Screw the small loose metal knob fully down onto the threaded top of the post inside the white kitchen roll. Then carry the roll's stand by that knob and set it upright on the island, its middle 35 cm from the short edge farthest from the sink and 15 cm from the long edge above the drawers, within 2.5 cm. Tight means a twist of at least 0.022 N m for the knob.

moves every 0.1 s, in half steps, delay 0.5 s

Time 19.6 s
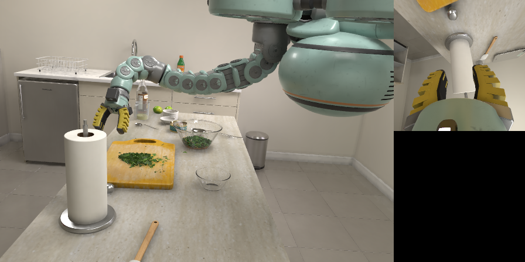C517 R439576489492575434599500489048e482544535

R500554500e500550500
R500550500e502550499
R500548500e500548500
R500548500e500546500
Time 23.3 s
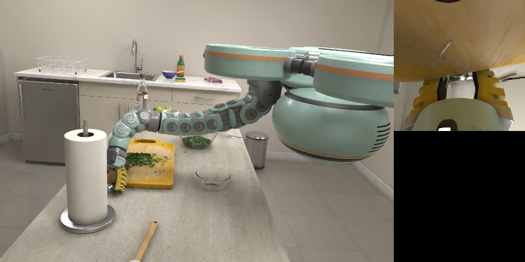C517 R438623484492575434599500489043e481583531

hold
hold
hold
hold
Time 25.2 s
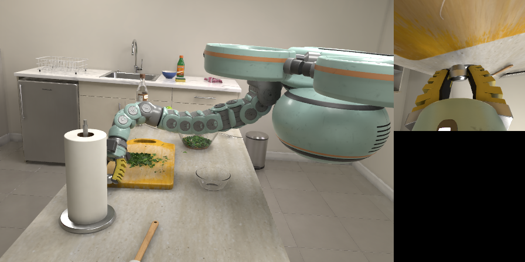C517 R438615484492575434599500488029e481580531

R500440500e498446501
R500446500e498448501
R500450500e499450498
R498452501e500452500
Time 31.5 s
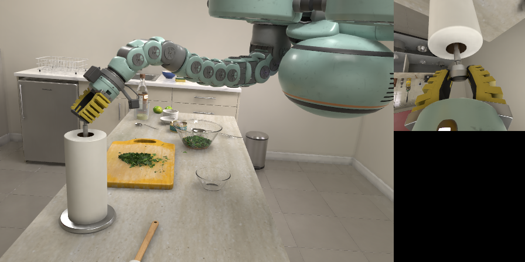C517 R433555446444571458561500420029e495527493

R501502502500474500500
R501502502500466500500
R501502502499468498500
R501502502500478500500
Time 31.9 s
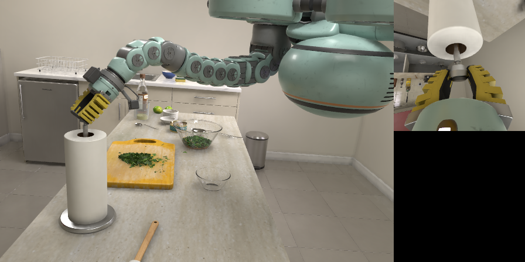C517 R433555446444571458561500421029e494527493

hold
hold
R498500501500500500500
hold
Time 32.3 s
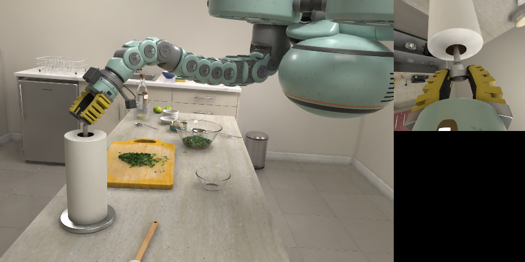C517 R433556446452571448574500432029e492527496

hold
hold
R498502501500502500500
R498504501500512500500
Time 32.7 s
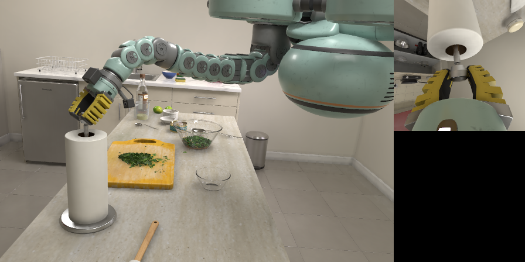C517 R434556446456571445578500437029e490525499

R497504503500524500500
R497504503500532500500e528520468
R497504503500538500500
R498504501501540502500
R498504504503540500500
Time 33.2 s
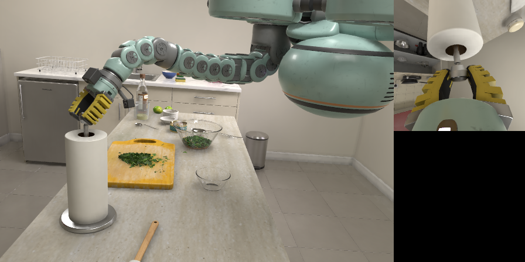C517 R434556446456571446577500437029e490525499

R500504503500536500500
R500502503500530500516
R501502502500518500500
hold
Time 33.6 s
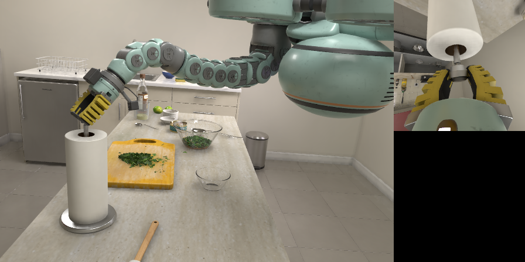C517 R433556446444571457561500421029e494528493

hold
R500498497500500500500
hold
R500500500500500503500
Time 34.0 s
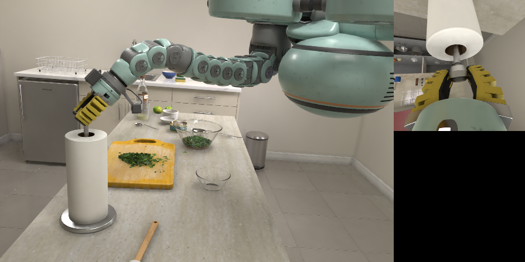C517 R433556446436571471541500409029e499526487

R502500499497496508500
R502502499493494514500e513554510
R500500500490492519500
R501502502490486522500
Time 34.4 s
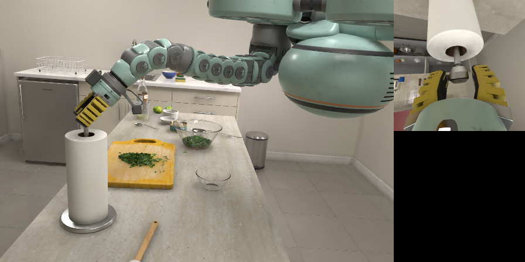C517 R433556447436571472539500408046e500525486

R501504502487480524500
R503504500484474524500
R501502502483470523500
R500502503484466519500
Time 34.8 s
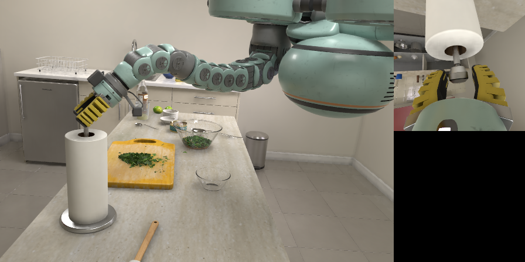C517 R433556446432566468542500409046e501531486

R500504500486464515500
R500500500488462513500
R500502500489460509500
R501502502491460505500
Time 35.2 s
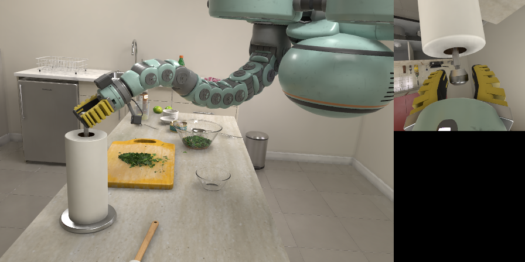C517 R434556447428550453555500416046e502545493

R498500501493458504500
R500498500497460503500
R500498500498466501500
R503498500500472500500
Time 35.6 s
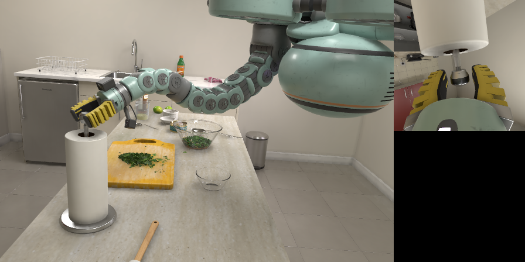C517 R434557447438538432574500433046e499553503

R500500503500480500500
R501498502500486500500
hold
hold
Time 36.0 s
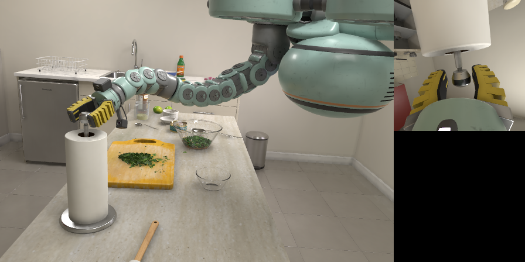C517 R434557447458534416590500456046e491550511

hold
hold
R500502500500500500494
hold
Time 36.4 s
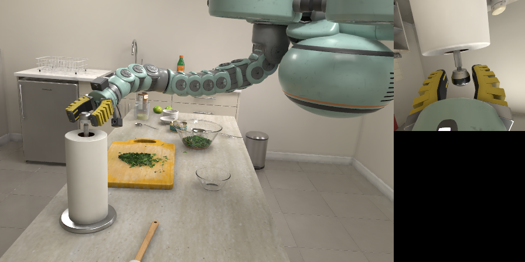C517 R434557447470534411595500468046e486544514

R503500500
R503500500
R503500500500500500460
R500500500500500500460
R500500500500500500462
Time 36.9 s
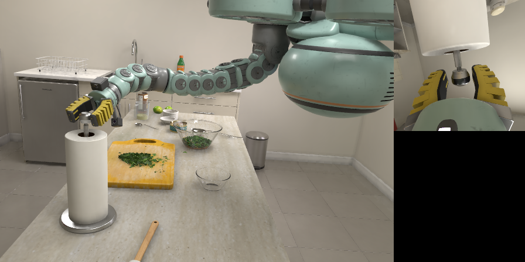C517 R434557447470534411595500468046e485544515

R498500501
hold
R497502500500502500500
R499502498500516500500
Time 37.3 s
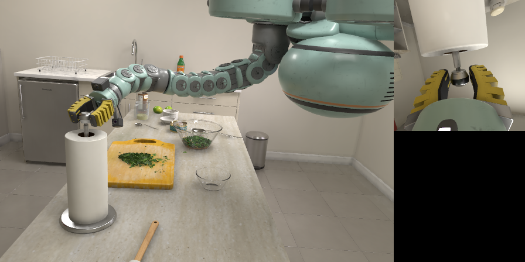C517 R435557447470534411595500468034e486545515

R499502498501530502500
R499504498501540502500
R497504497500542500500
R497504500500544500500
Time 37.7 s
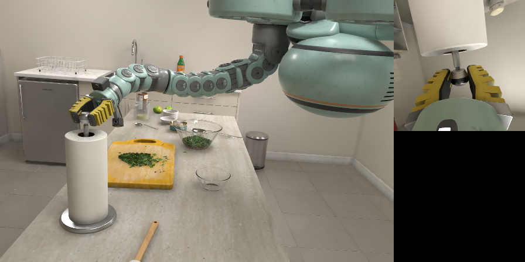C517 R435557447470534411595500468028e486545515

R497506500500544500500
R497506500501544502500
R497506500503542500500
R497506500502542499500
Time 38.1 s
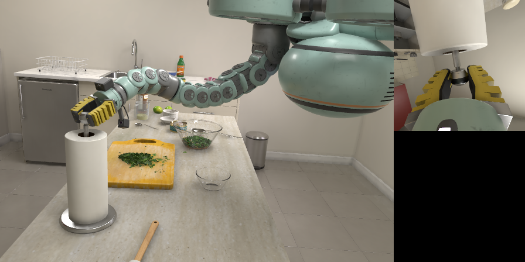C517 R435557447452534419586500449028e492551511

R497506500502544499500
R499506498503544500500
R499506498503544500500
R500506500503544500500
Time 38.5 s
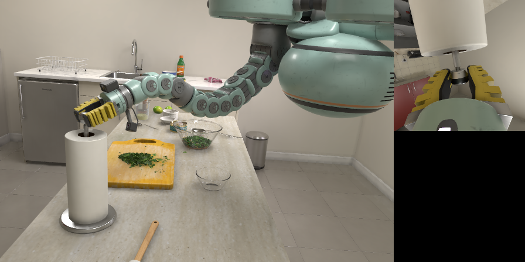C517 R435557447431534437567500426028e501556503

R498506501503544500500
R498506501500542500500
R500508500502540499518
R502506499500528500500
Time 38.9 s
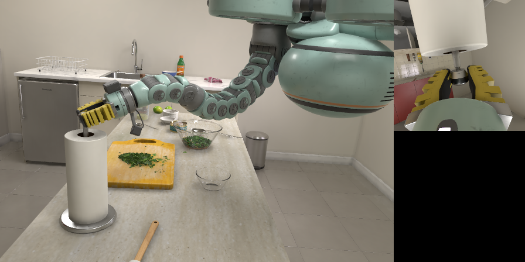C517 R435557447415534459543500410028e507556494

hold
hold
hold
hold
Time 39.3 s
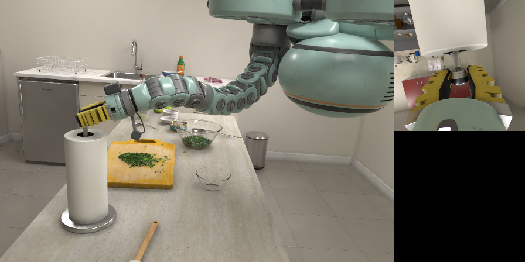C517 R434557447407534486515499401028e512550483

hold
R498502501502490499500
R498500501502474499500
R500498503500462500500
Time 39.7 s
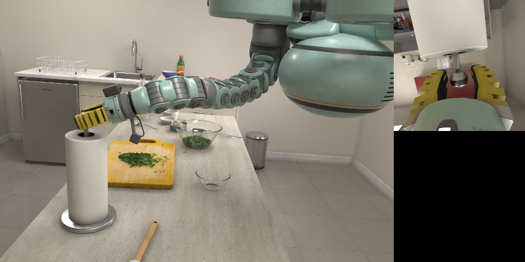C517 R434557447406534494506499400043e514545478

R500500500500458500500
R500500500498456501500
R497498500498458501500
R498502501500458500500
R500500500500458500500
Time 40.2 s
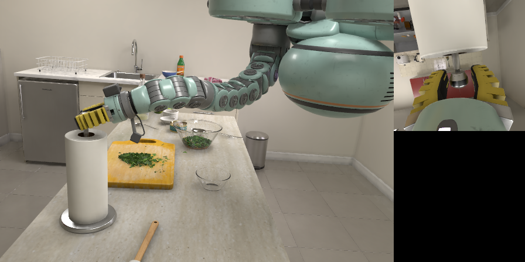C517 R434557447407535487514500401043e513548481

R498500501499456498500
R500500500499456498500
R498500501500456500500
R500500500498458501500
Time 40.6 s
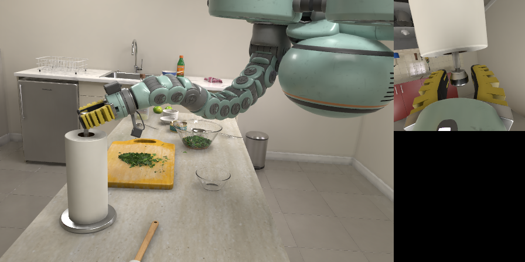C517 R435557447415534460542500409043e508555493

R500500500500458500500
R502500499500456500500
R501498502500458500500
R501500502499460498500e449458530
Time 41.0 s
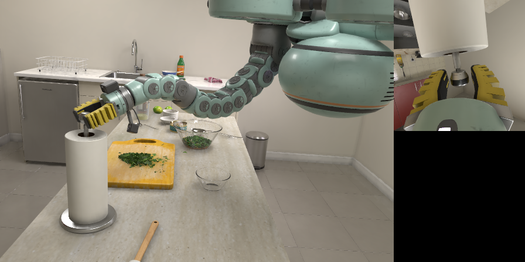C517 R434557447430535437567500426043e502556502

R501500502499468498500
hold
R501502502502494499500
R502500499
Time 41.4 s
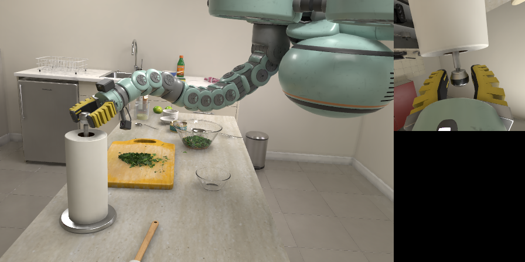C517 R434557447451534420586501448043e494552510

R498498501501500502460
R498500501500500500460
R502502499500500500460
hold
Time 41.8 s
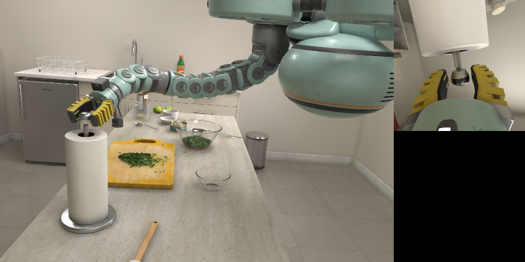C517 R434557447469534411594500467043e486546514

R500500500500500500464
hold
hold
hold
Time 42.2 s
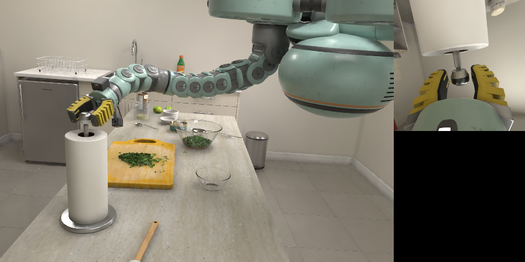C517 R435557447470534411595500468042e486545514

hold
hold
R499504498503516500500
R499504498503532500500
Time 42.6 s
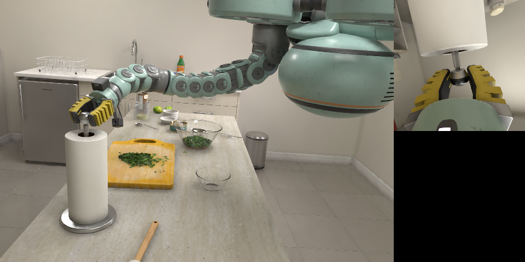C517 R435557447470534411595500468030e486545514

R499504498500542500500
R499504498500542500500
R497504500500542500500
R497506500500544500500
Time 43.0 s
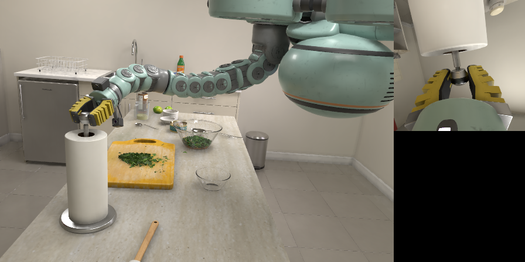C517 R435557447470534411595500468028e486545514

R497506500500544500500
R497506500500544500500
R497506500501542502500
R499506498501542502500
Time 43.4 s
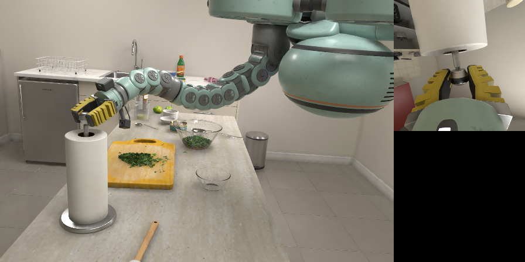C517 R435557447449535421584500446028e494553509

R497506500502544499500
R499506498502544499500
R500506500503544500500
R500506500501544502500
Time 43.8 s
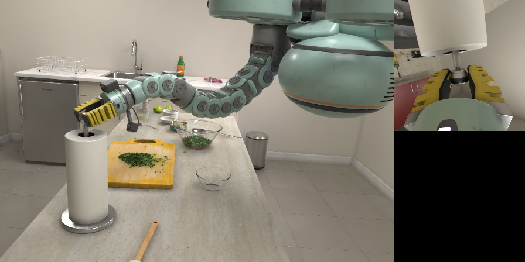C517 R435557447428534439565500424028e503557501

R500506500500542500500
R500508500502540499517
R502506499502528499500
hold
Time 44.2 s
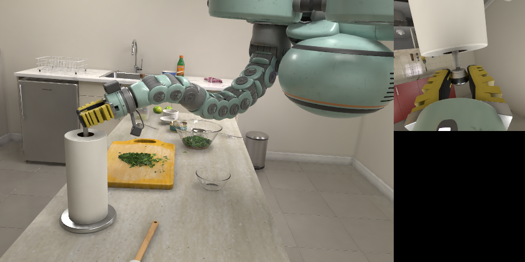C517 R434557447414534463540500408028e509555492

hold
hold
hold
hold
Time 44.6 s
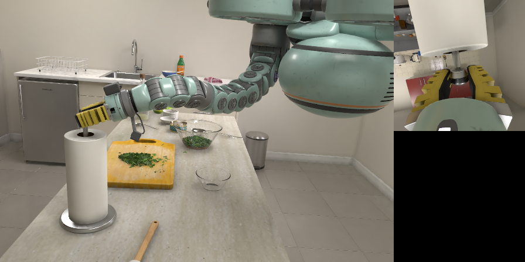C517 R434557447407534489511499401028e513547480

R501502502500490500500
R498500501500474500500
R498502501500460500500
R498500501500456500500
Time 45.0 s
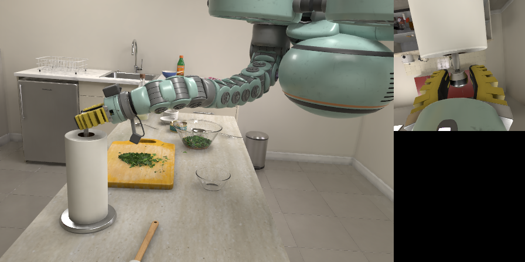C517 R434558447406534494506500400042e514544478

R500500500500456500500
R500500497498458501500
R499502498498458501500
R500500500500456500500
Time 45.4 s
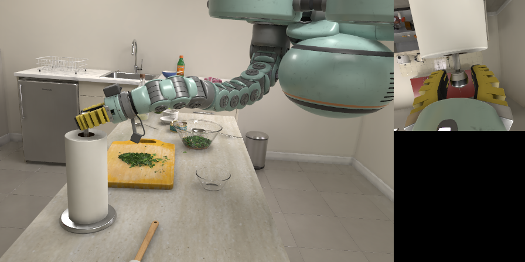C517 R435558447407535487514500401043e513548481

R498498501500456500500
R500498500499456498500
R500500500499458498500
R498498501500458500500
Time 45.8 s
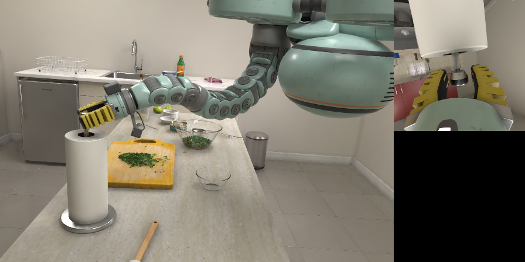C517 R434557447415534460542500409043e508555493

R500498500500456500500
R500498500499456498500
R501498502497458500500
R501500502500460500500
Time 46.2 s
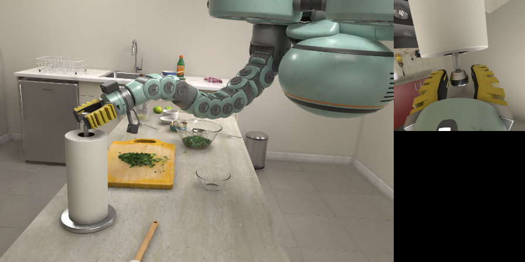C517 R435558447430535437567500426043e502557502

R501500502500468500500
hold
hold
hold
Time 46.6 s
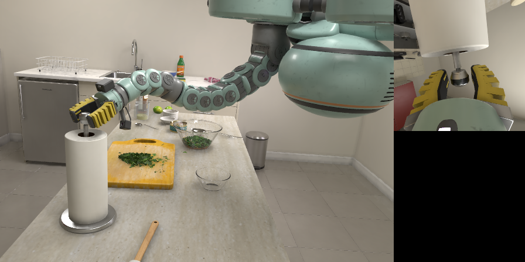C517 R434557447452535420586500449043e493553509

R500500500500500500460
R500500500500500500460
R500502500500500500460
hold
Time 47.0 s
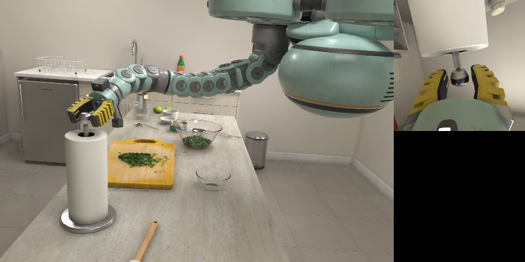C517 R434557447469534411595500468043e486545515

hold
R500500500500500500460
hold
hold
hold
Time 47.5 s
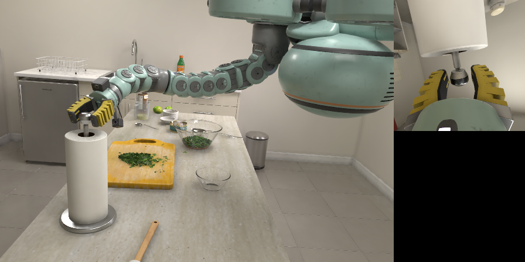C517 R435557447470534411595500468043e486545515

hold
R499502498503508500500
R499502498503524500500
R499502498501536502500
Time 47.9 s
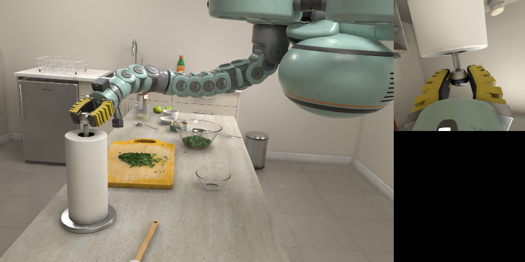C517 R435557447470534411595500468030e486545515

R499502498500542500500
R499504498500542500500
R497504500500542500500
R497504500500542500500
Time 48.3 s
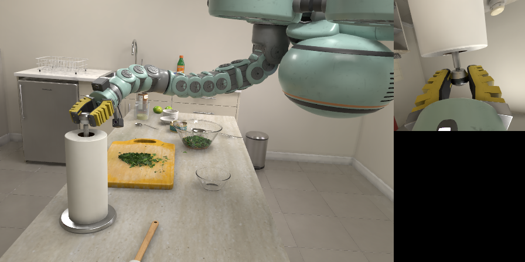C517 R435557447468534411594500466028e486546514

R497504500500544500500
R499504498501544502500
R499504498501544502500
R499504498501542502500
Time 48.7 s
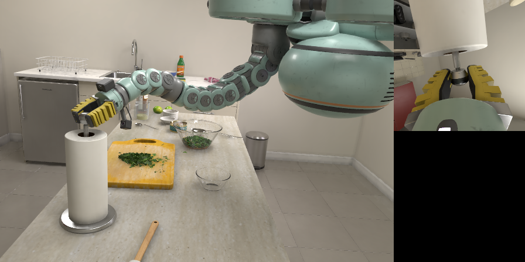C517 R435557447446535423582500443028e496554508

R499506498502542499500
R499506498502544499500
R500506500503544500500
R500506500501542502500
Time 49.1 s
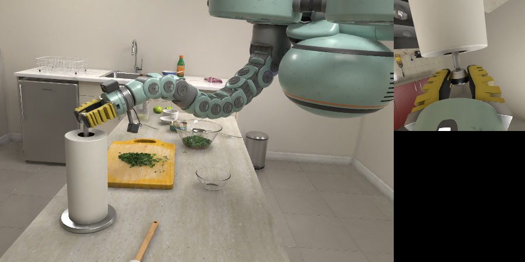C517 R435557447426534442562500421028e504557500

R500506500500542500500
R500504500502536499517
R502504499502520499500
hold
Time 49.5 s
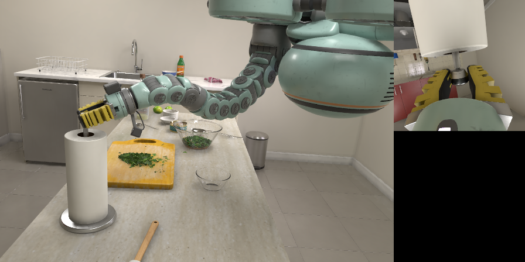C517 R434557447413534466536500407028e509555490

hold
hold
hold
R500502500500496500500
